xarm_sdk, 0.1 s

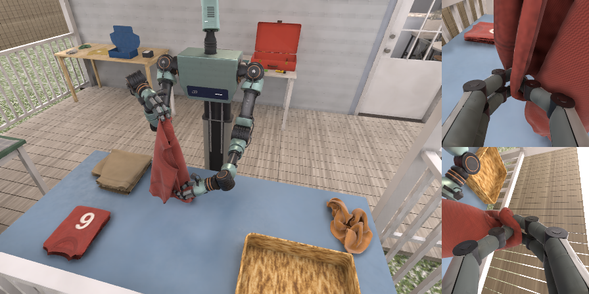R 541 -54 1301, 55 75 -37, 27 25 93, 0, tips 0 -10 144, 12 2 146, -12 4 147. L 597 -11 947, 14 -90 -41, -99 -15 0, 0, tips 0 9 146, 12 -3 147, -12 -2 147. Base. Camera 1285 346 1761, -78 -18 -59, -23 97 1
right.set_servo_cartesian([541.3, -53.9, 1301.1, 111.6, -3.8, 142.2])
right.set_gripper_position(0)
right.move_thumb(0.0, -9.7, 144.4)
right.move_index(11.5, 2.3, 146.5)
right.move_middle(-11.5, 3.6, 146.6)
left.set_servo_cartesian([597.4, -11.1, 947.0, -179.7, -66.1, -81.4])
left.set_gripper_position(0)
left.move_thumb(0.0, 8.5, 145.6)
left.move_index(11.5, -3.1, 147.2)
left.move_middle(-11.5, -1.8, 147.2)
base.move(0.0, 0.0, 0.0)

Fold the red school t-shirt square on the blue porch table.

right.set_servo_cartesian([541.2, -53.8, 1301.2, 111.6, -3.8, 142.2])
right.move_thumb(0.0, 21.3, 123.9)
right.move_index(11.5, -23.2, 130.6)
right.move_middle(-11.5, -21.8, 130.5)
left.set_servo_cartesian([597.3, -11.1, 947.0, -179.7, -66.1, -81.4])
left.move_thumb(0.0, -24.8, 123.4)
left.move_index(11.5, 23.8, 130.3)
left.move_middle(-11.5, 25.7, 129.4)
base.move(-0.1, 0.1, 0.0)
